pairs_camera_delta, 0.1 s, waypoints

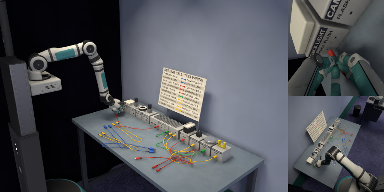R -198 111 2291, 40 39 83, -79 61 9, 7, tips 0 -10 146, 11 -3 146, 8 9 146, -8 9 146, -10 -3 147. Base. Camera 1748, 0 -94 -34

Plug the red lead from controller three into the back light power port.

position x=+2 y=-1 z=+1 rotation rx=+0.5 ry=-0.2 rz=-0.7 grip=-7 thumb thumb_x=+0 thumb_y=+4 thumb_z=-2 index index_x=-8 index_y=+2 index_z=-4 middle middle_x=-5 middle_y=-5 middle_z=-4 ring ring_x=+5 ring_y=-6 ring_z=-4 little little_x=+7 little_y=+2 little_z=-4 | base forward=+0 left=+0 turn_left=+0.0
